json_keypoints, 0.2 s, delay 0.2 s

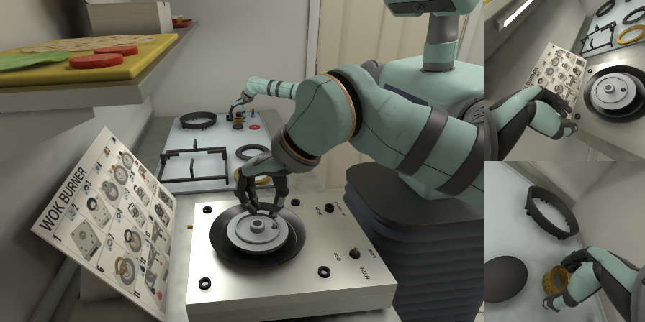R 472 -744 27, 0 0 -100, 77 -64 0, 61, tips 13 2 105, 20 76 106, 5 76 105. L 501 311 257, -1 1 -100, -82 58 1, 17, tips 12 -24 104, 19 -54 106, 6 -54 105. Base. Camera 556 680 537, -6 -88 -47, -100 9 -4
{"right": {"points": [471.7, -743.8, 146.9, 441.1, -717.7, 26.8, 503.3, -769.7, 26.9], "thumb": [13.1, 2.3, 104.7], "index": [20.3, 75.6, 105.7], "middle": [5.1, 76.3, 105.4]}, "left": {"points": [502.9, 310.8, 377.4, 486.1, 322.3, 257.6, 516.7, 300.7, 257.1], "thumb": [12.4, -23.9, 104.5], "index": [19.5, -54.0, 105.6], "middle": [5.8, -54.0, 105.0]}, "base": [0.0, 0.0, 0.000]}

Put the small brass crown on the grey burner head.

{"right": {"points": [472.1, -744.0, 145.8, 444.4, -720.3, 25.8, 500.6, -767.3, 25.9], "thumb": [13.2, 6.5, 104.7], "index": [20.3, 72.7, 105.7], "middle": [5.1, 71.3, 105.4]}, "left": {"points": [503.0, 311.0, 377.2, 486.3, 322.4, 257.5, 516.7, 300.9, 257.0], "thumb": [12.4, -24.6, 104.0], "index": [19.5, -54.2, 105.7], "middle": [6.1, -53.7, 104.6]}, "base": [0.1, -0.1, 0.000]}
